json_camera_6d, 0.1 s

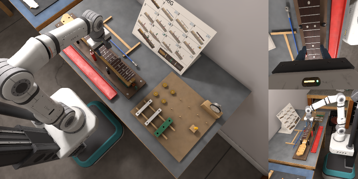R -167 -212 877, 1 30 95, -71 67 -20, 49. Camera 891, -2 -31 -95
{"arm": {"position": [-0.167, -0.212, 0.877], "rotation": [0.700, 0.678, -0.227, -0.714, 0.670, -0.203], "gripper": 0.049}}

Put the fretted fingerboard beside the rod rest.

{"arm": {"position": [-0.148, -0.247, 0.860], "rotation": [0.693, 0.683, -0.229, -0.721, 0.664, -0.201], "gripper": 0.039}}
